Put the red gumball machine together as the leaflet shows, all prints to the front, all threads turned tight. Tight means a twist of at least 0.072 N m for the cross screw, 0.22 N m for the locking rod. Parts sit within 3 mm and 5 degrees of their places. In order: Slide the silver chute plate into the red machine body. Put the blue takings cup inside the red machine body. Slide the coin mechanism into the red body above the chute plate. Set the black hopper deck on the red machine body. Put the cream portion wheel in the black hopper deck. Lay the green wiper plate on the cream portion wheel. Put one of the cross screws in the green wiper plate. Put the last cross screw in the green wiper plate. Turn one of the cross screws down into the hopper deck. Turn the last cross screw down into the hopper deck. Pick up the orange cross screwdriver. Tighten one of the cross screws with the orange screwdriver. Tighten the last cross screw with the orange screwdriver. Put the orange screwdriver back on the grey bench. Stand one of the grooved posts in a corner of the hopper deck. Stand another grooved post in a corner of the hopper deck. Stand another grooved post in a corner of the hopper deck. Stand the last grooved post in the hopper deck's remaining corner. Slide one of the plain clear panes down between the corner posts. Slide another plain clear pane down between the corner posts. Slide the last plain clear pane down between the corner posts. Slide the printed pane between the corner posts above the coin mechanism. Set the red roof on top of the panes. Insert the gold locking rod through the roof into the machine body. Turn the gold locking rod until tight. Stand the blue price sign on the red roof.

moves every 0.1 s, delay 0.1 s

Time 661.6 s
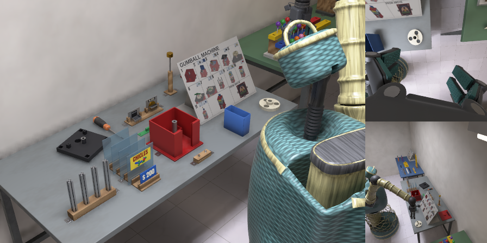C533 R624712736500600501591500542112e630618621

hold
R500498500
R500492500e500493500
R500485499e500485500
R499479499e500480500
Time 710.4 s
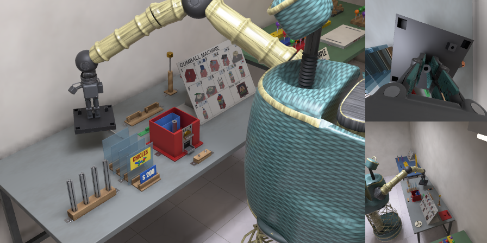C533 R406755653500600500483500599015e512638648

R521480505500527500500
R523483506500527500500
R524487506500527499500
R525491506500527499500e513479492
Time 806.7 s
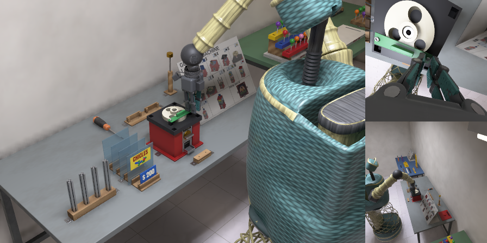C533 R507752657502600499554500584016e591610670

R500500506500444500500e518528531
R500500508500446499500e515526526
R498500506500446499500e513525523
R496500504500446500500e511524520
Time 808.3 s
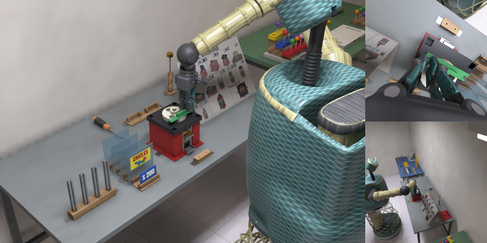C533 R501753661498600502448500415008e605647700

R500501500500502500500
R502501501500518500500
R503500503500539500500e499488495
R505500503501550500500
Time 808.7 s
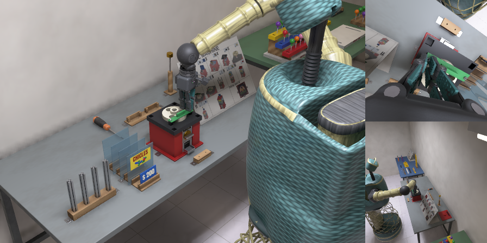C533 R501753661498600502440500420008e605646699

R506500503501552500500e498483491
R506500502501551500500e498485491
R506500500500551500500e496482489
R506500499500552500500e495480488
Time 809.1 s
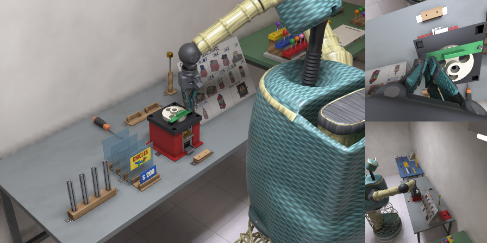C533 R503753663499600503401500484008e605639696

R506500498501552500500e494480487
R505500497500552499500e492480486
R504500495500552499500e491479484
R503500495501552500500e490478482
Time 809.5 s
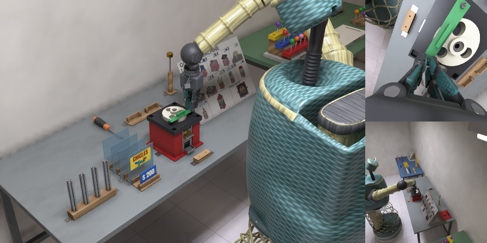C533 R506753662501600502420500560008e602630690

R502500494501553500500e488477481
R501500493500554500500e486476478
R500500493500555500500e484475475
R498500493500556499500e481475472
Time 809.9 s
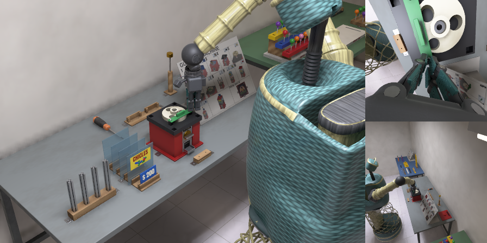C533 R508753660502600501488500599008e598620682

R497500493500557499500e479475469
R496500494500557500500e478476466
R494500495500557500500e477477464
R494500496500557499500e475480463
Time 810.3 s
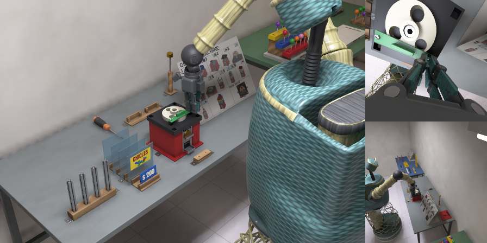C533 R507753657501600498568500573008e589609668

R495500498500540499500e482487474
R498500500500516500500
R500500500500503500500
R500500500
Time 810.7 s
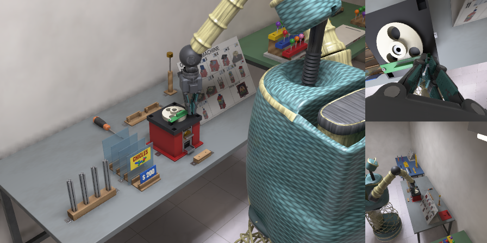C533 R505753656500600498597500523008e582603657

R500500500500499500510
R500500500500500500508
hold
hold
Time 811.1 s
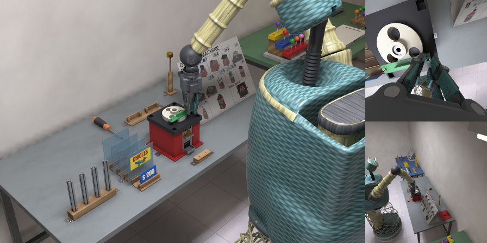C533 R505753656500600498597500523017e582603657

R500500500500499500500
R502500500500482500500
R504500501500459500500e518515529
R506499504500446499500e524522538
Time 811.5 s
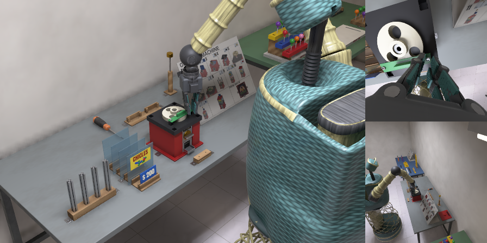C533 R505753656501600498594500534016e583604659

R505500506500443499500e523524537
R503500506499443500500e522526534
R502500506499443500500e520526532
R501500507500444500500e517526528
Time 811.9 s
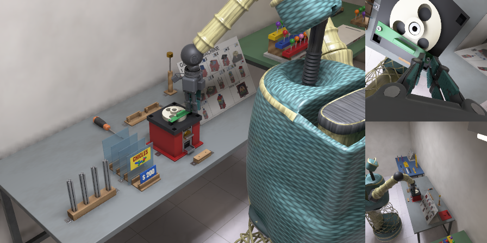C533 R507753658502600499536500593016e594614675

R499501507500445500500e514525524
R498501505500447500500e512524521
R497500505500448500500e510522519
R496500504500448500500e508522517
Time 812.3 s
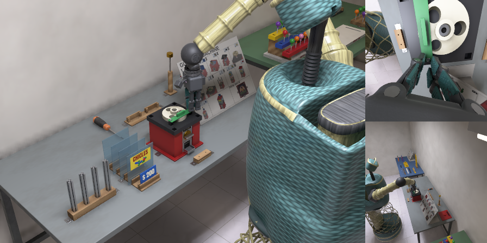C533 R507753661502600501454500589016e601625686

R495501504500448500500e506521515
R494501503500448500500e505520513
R493500501500448500500e504520512
R493500500500449500500e503519511
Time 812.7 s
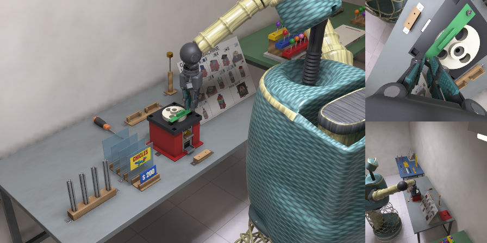C533 R505753663501600503404500529016e604635693

R494501499500449500500e502518510
R494500497500448500500e502518509
R495501496500448500500e501517508
R495502496500448500484e501517508
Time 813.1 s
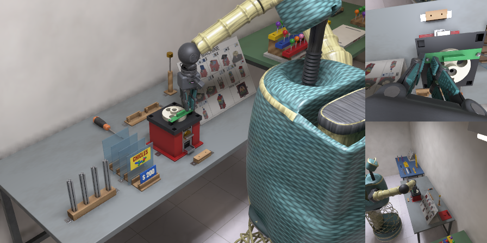C533 R502753662499600502412500452016e605643698

R497502496500462500500e501513506
R499502498500483500500
hold
hold
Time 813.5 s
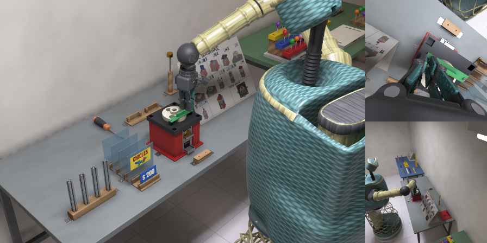C533 R501753661498600502450500413008e605648700

R501501501500515500500
R503501503500536500500e498490495
R505501503500549500500
R506501503501552500500e498484492
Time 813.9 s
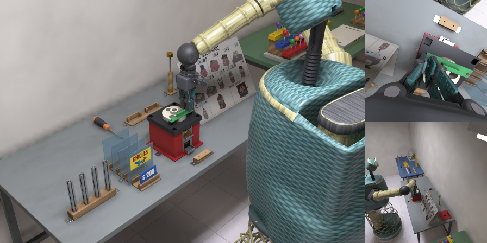C533 R501753662498600502430500429008e605646699

R506501502501552500500e497484491
R506501500500552500500e496482490
R506501499500553500500e495481489
R506501498501552499500e494480488
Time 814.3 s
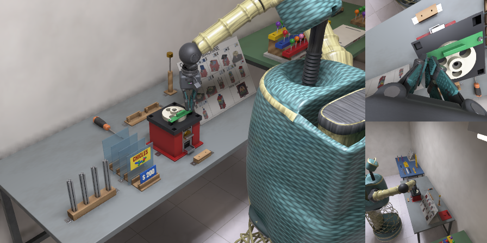C533 R504753663499600502400499500008e605638696

R505501496501552499500e492480486
R504501495500552500500e491479484
R504501495500552500500e490478483
R502501493501553499500e487477481
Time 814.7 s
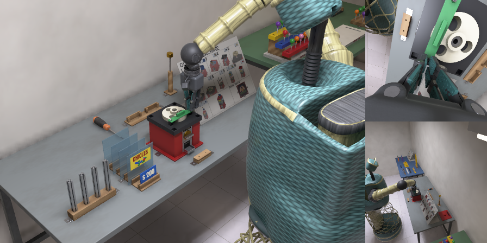C533 R507753662501600502430500572008e603630690

R501501493501554499500e485476479
R500501493500555499500e484476476
R499501493500556499500e482475473
R497501493500557499500e479475470
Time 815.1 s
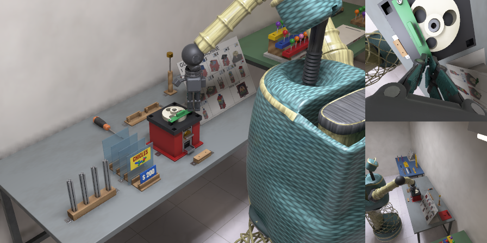C533 R508753658502600500516500599008e595617678

R496501494500558499500e477475468
R494501495500558500500e476477466
R494501496500557500500e476478464
R495501498500544499500e480484471
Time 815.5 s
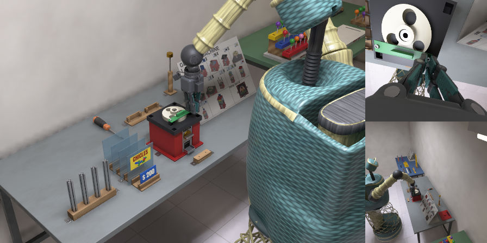C533 R506753656501600498580500560008e588608667

R497501500500521499500e490494487
hold
hold
hold
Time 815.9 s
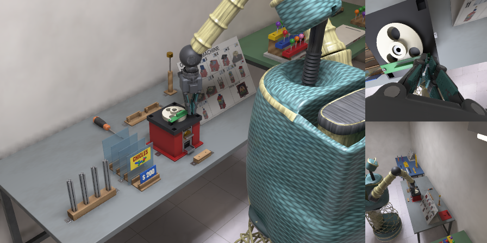C533 R505753656501600498597500523008e583604659

R500501500500500500510
R500501500500500500508
hold
hold
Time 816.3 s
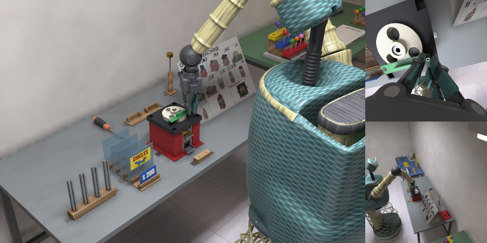C533 R505753656500600498597500523017e583604659

R500501500500495500500
R502500501500474500500
R505500503499453500500e521519534
R506500505499444499500e525525540
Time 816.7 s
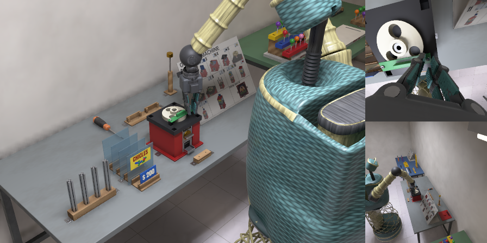C533 R505753656501600499592500538016e585605662

R505500506500442499500e523526536
R503500505500443500500e521527533
R501500505500443500500e518527530
R500501507500444500500e515526526
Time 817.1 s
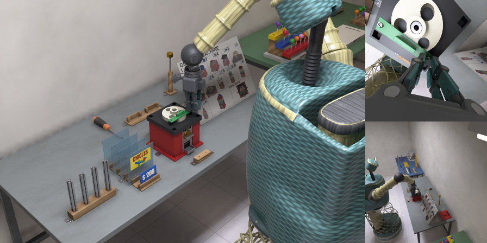C533 R507753658502600500530500595016e595616678

R499501507500446500500e513525523
R498500505500447499500e511523520
R497500505500447499500e508522517
R496501505500448500500e507521515
